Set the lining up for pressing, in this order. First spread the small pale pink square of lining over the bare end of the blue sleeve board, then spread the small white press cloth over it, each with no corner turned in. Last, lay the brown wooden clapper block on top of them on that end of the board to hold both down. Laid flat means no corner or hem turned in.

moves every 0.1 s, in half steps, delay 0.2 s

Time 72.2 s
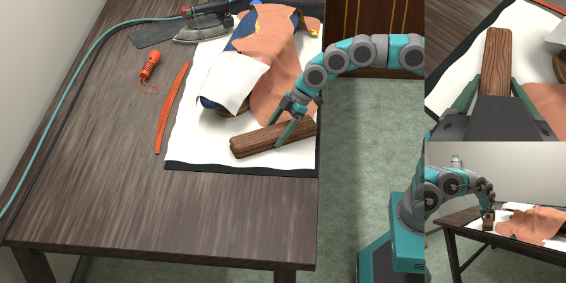C542 R519814588445581479465500594066e617747595

hold
hold
R501480502500502500500
R501456502500506500500
R499428503498510501500
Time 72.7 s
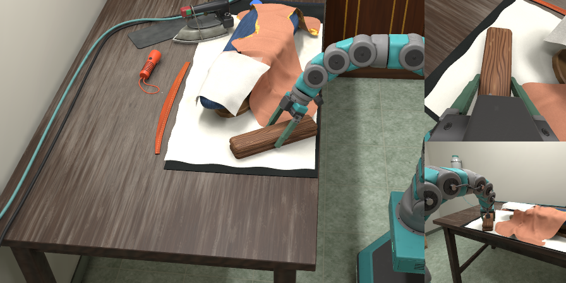C542 R519814589446581480465500594066e617747595

R499406503499512503500
R501398502499512503500
R499400503499512503500
R493404512499516503500
R485412521499522503500
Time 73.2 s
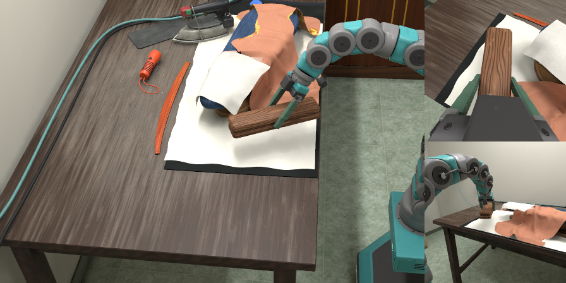C542 R519793589445582485474500597066e618741589

R476440540498528504500
R463472557499532503500
R459492565499534503500
R458494568499536503500
R462494567501536502500
